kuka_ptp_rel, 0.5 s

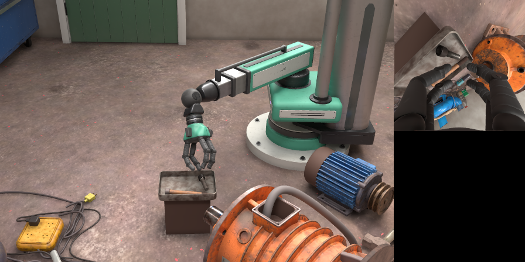R joints -44 51 51 38 -71 -111, 424 567 242, -17 65 -74, -80 34 49, 28, tips 18 -22 147, 18 22 147, -18 22 147, -18 -22 146. Torso joints 94. Camera 349 1907 1184, 6 -86 -51, -100 -6 -1

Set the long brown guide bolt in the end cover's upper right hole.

PTP_REL {A1 0.48, A2 -5.5, A3 -5.5, A4 3.74, A5 4.02, A6 48.31}
GRIP(23.1)
SET_thumb({thumb_x 0.0, thumb_y -0.3, thumb_z 0.0})
SET_index({index_x 0.0, index_y 0.1, index_z -0.5})
SET_middle({middle_x 0.0, middle_y 0.7, middle_z 0.1})
SET_ring({ring_x 0.0, ring_y 0.6, ring_z 0.1})
SET_torso({t1 -1.7})
